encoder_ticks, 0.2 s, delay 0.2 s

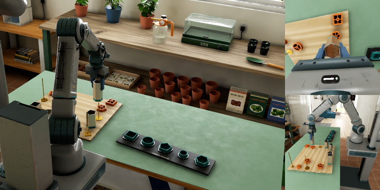R joints -26 30 -12 99 7 46 13, 581 148 152, 11 0 -99, -4 -100 -1, 43. Torso joints 521. Base. Camera -868 -679 1047, 81 32 -49, 40 -91 6
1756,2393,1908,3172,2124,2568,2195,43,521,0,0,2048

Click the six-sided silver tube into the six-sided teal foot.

1854,2326,1883,3282,2132,2528,2121,33,521,0,0,2048
